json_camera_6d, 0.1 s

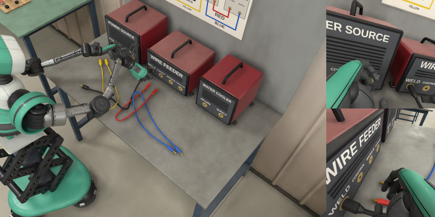R -98 -198 1820, 25 21 95, 74 58 -32, 16, tips 17 26 106, 17 68 107, 6 44 75, -10 41 64, -22 39 59. L -241 -309 1842, 76 58 30, -44 79 -42, 25, tips 16 -19 107, 17 -74 108, 6 -44 75, -10 -40 66, -22 -39 60. Base. Camera 1398, 2 -61 -79
{"right": {"position": [-0.098, -0.198, 1.820], "rotation": [0.620, -0.785, 0.012, 0.745, 0.583, -0.324], "gripper": 0.016, "thumb": [0.017, 0.026, 0.106], "index": [0.017, 0.068, 0.107], "middle": [0.006, 0.044, 0.075], "ring": [-0.010, 0.041, 0.064], "little": [-0.022, 0.039, 0.059]}, "left": {"position": [-0.241, -0.309, 1.842], "rotation": [0.479, -0.190, -0.857, -0.439, 0.793, -0.422], "gripper": 0.025, "thumb": [0.016, -0.019, 0.107], "index": [0.017, -0.074, 0.108], "middle": [0.006, -0.044, 0.075], "ring": [-0.010, -0.040, 0.066], "little": [-0.022, -0.039, 0.060]}, "base": [0.000, 0.000, 0.000]}

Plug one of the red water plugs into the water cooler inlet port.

{"right": {"position": [-0.092, -0.151, 1.799], "rotation": [0.599, -0.798, 0.062, 0.768, 0.551, -0.327], "gripper": 0.016, "thumb": [0.017, 0.025, 0.106], "index": [0.017, 0.068, 0.107], "middle": [0.006, 0.044, 0.075], "ring": [-0.010, 0.041, 0.065], "little": [-0.022, 0.039, 0.059]}, "left": {"position": [-0.234, -0.305, 1.838], "rotation": [0.480, -0.190, -0.856, -0.438, 0.794, -0.422], "gripper": 0.024, "thumb": [0.016, -0.019, 0.106], "index": [0.017, -0.074, 0.108], "middle": [0.006, -0.043, 0.075], "ring": [-0.010, -0.040, 0.066], "little": [-0.021, -0.040, 0.060]}, "base": [0.000, 0.000, 0.000]}
